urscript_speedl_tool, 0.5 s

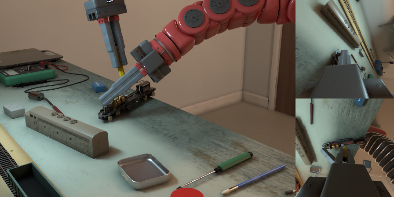R -68 184 802, 20 97 -12, 71 -6 70, 10. L -91 240 711, -78 57 -27, -61 -78 11, 0. Camera 1140, -1 32 95, 100 3 0

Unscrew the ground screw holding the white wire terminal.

speedl(in_tool([-0.001, 0.000, 0.006, 0.00, 0.00, 0.00]), a=5) # right
rq_move(253) # right
speedl(in_tool([0.000, 0.000, 0.000, 0.00, 0.00, 0.00]), a=5) # left
rq_move(255) # left
